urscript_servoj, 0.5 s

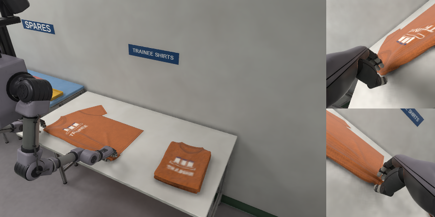R joints -25 -2 93 -3 -10 1, 360 -257 835, 35 0 -94, 94 0 35, 25, tips 15 27 125, 22 67 125, 5 67 125, -13 68 122, -33 68 109. L joints -25 15 90 16 -8 -1, 363 364 836, 35 0 -94, -94 0 -35, 28, tips 15 -25 124, 22 -69 125, 5 -69 125, -13 -69 121, -33 -69 109. Torso joints 630. Base. Camera -467 -1044 1900, 76 37 -53, 45 -89 2
servoj([-0.4397, -0.0405, 1.6146, -0.0457, -0.1765, 0.0092]) # right
rq_move(188) # right
set_thumb([0.015, 0.027, 0.125]) # right
set_index([0.022, 0.067, 0.125]) # right
set_middle([0.005, 0.067, 0.125]) # right
set_ring([-0.013, 0.068, 0.122]) # right
set_little([-0.033, 0.068, 0.109]) # right
servoj([-0.4307, 0.2562, 1.5761, 0.2813, -0.1402, -0.0249]) # left
rq_move(180) # left
set_thumb([0.015, -0.025, 0.124]) # left
set_index([0.022, -0.069, 0.125]) # left
set_middle([0.005, -0.069, 0.125]) # left
set_ring([-0.013, -0.069, 0.121]) # left
set_little([-0.033, -0.069, 0.109]) # left
set_torso([0.630])
set_base([0.000, 0.000, 0.0000])

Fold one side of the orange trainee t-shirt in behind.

servoj([-0.4227, -0.0514, 1.8193, -0.0284, -0.4972, -0.0181]) # right
rq_move(132) # right
set_thumb([0.015, 0.016, 0.125]) # right
set_index([0.023, 0.078, 0.125]) # right
set_middle([0.005, 0.078, 0.125]) # right
set_ring([-0.014, 0.078, 0.122]) # right
set_little([-0.035, 0.078, 0.109]) # right
servoj([-0.4283, 0.3008, 1.7598, 0.1987, -0.4227, 0.1052]) # left
rq_move(133) # left
set_thumb([0.015, -0.017, 0.124]) # left
set_index([0.024, -0.077, 0.125]) # left
set_middle([0.005, -0.077, 0.125]) # left
set_ring([-0.014, -0.078, 0.121]) # left
set_little([-0.034, -0.078, 0.109]) # left
